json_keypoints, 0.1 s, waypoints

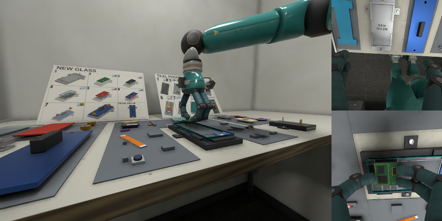R 474 -238 29, 0 0 -100, -100 0 0, 32, tips 0 -26 130, 12 24 130, -12 24 131. L 367 217 214, 0 0 -100, 0 -100 0, 126, tips 0 75 145, 12 -74 147, -12 -74 147. Base. Camera 178 -33 89, 93 -36 -8, -36 -93 0
{"right": {"points": [474.8, -237.6, 148.9, 500.3, -237.9, 28.8, 448.1, -237.8, 29.0], "thumb": [0.0, -25.7, 129.6], "index": [11.5, 23.7, 130.5], "middle": [-11.5, 23.6, 130.7]}, "left": {"points": [366.9, 217.5, 334.4, 366.9, 144.3, 214.4, 366.9, 290.4, 214.3], "thumb": [0.0, 75.1, 145.4], "index": [11.5, -74.0, 146.6], "middle": [-11.5, -74.0, 146.6]}, "base": [0.0, 0.0, 0.000]}

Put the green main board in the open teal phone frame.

{"right": {"points": [473.5, -238.6, 134.8, 492.4, -238.5, 14.9, 454.8, -238.5, 14.8], "thumb": [0.0, -19.8, 127.4], "index": [11.5, 17.8, 128.2], "middle": [-11.5, 17.7, 128.4]}, "left": {"points": [366.9, 217.0, 334.3, 366.9, 144.0, 214.3, 366.9, 290.1, 214.3]}, "base": [0.2, 0.3, 0.000]}
